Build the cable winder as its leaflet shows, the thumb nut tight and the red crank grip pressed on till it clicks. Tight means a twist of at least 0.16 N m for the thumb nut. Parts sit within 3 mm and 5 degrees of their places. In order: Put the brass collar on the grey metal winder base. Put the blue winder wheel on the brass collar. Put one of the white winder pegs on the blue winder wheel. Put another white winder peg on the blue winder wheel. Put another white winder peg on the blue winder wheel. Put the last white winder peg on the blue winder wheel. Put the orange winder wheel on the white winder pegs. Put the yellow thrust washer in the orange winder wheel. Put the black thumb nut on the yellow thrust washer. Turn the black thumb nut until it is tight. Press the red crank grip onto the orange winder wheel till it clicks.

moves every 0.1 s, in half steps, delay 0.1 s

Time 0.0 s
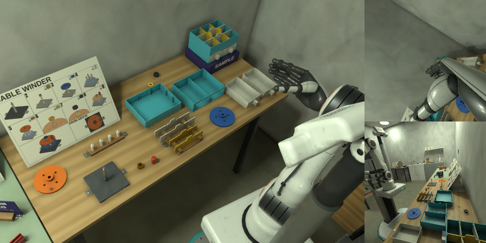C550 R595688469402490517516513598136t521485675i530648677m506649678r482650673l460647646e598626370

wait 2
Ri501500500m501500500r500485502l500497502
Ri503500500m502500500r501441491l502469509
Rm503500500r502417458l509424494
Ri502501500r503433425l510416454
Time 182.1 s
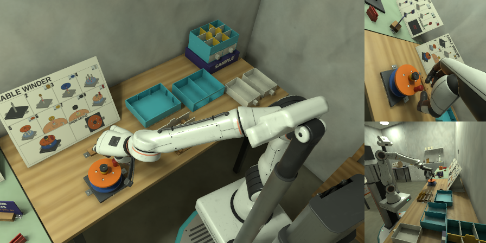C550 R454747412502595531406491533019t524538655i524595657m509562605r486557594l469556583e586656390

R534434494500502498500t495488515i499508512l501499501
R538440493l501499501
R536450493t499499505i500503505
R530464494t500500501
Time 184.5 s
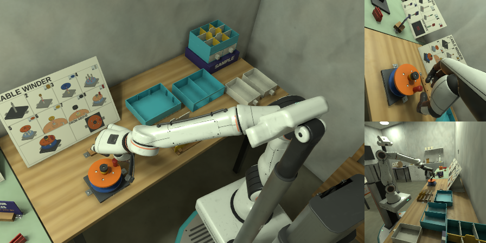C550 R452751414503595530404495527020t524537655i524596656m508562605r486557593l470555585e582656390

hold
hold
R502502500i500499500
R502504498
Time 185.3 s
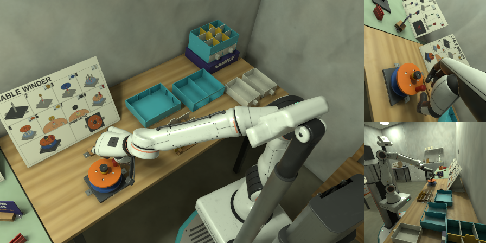C550 R452755414503595530404494527020t524537655i524595656m508562606r486557594l470555585e581657390

R502516500
R502508500
R502502500
hold
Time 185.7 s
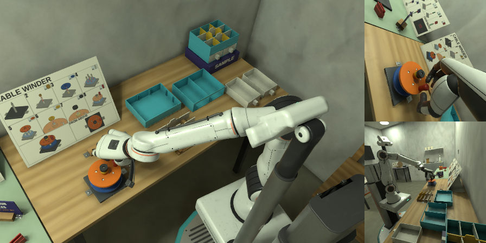C550 R452758413503595530404494527020t524537655i524595656m508562606r486557594l470555585e579657390

hold
Rt501503499i500498500
Rt501505499i500495500
hold
Rt500503500i500495500
Ri501495500
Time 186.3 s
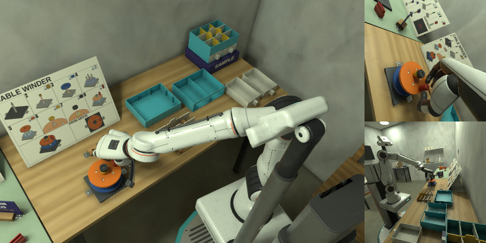C550 R452758414503595530404494527013t524542654i524592656m509561605r486557594l470555585e579657390

Rt500502500i501495500
Rt500502500i501495500
Rt500503500i500495500
Rt500504500i500495500
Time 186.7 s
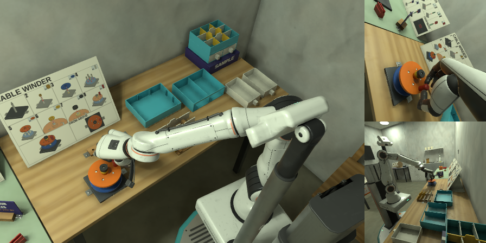C550 R452758414503595530404494527009t524544654i525587657m509561605r486557594l470555585e579657390

Rt500504500i500500499
Rt500500499i500498499l501500499
Rt501502499i501496498m500500497r500500497l501501497
Rt501504498i501493497m500499495r500500496l501500496
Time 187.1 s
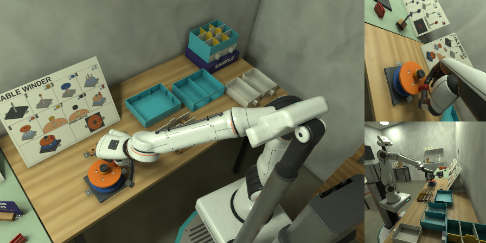C550 R452758414503595530404494527006t524546655i525585657m509562606r486557594l470555585e579657390

Rr500500496l501500496
Rt500506498i501494498m500500495r500500496l501501496
Ri501494498m500500495r500500496l501501496
Rm500500496r500501496l500501497
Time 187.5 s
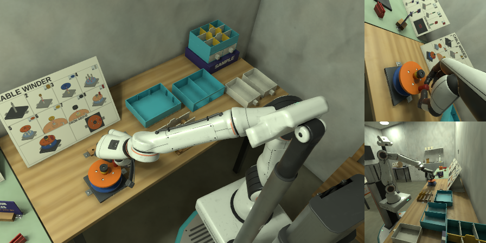C550 R452758414503595530404494527005t525546654i526583657m509561599r486557588l470556579e579657390

R502498498500502502500m500500496r500501496l500501497
R504498499500506502500m500500496r499501496l500501497
R505498497500508500500m500500496r499501496l500501497
R505498497500508500500m500501497l500501497
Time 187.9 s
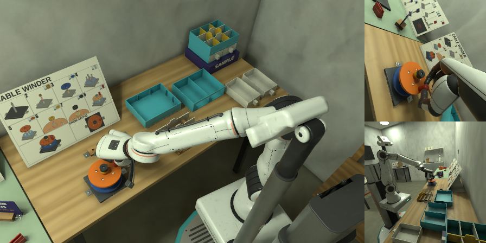C550 R452758413503596529405494530004t525546654i526583657m509561593r486558583l470558575e579657390

Rm500501497r500502498l500501498
hold
Rm500502498r500502499
hold
